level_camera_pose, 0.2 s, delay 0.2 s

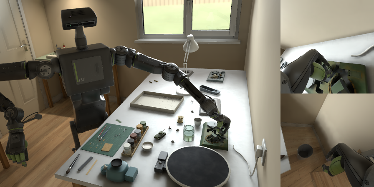R -569 665 811, 0 100 1, 27 1 -96, 12, tips 15 28 124, 15 66 125, 7 43 74, -10 40 66, -22 39 59. L 425 779 1107, 0 100 1, -95 0 -32, 5, tips 16 -32 124, 16 -60 126, 7 -45 63, -10 -42 57, -22 -42 51. Base. Camera 1567, -3 41 91, 100 7 0
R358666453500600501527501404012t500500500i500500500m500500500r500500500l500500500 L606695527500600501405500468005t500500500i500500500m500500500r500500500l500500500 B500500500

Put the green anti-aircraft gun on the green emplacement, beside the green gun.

L606695527500600501405500468000t501491498i501508498r500500501l501501501
